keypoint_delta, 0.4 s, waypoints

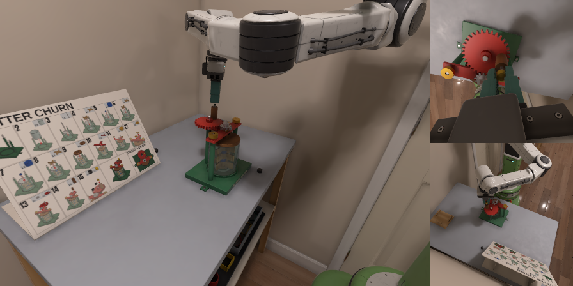R 13 207 731, 0 100 0, 11 0 99, 15. Base. Camera 472, 3 46 89, 100 -6 0

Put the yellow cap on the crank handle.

R500511500502500514499500484 B500500500
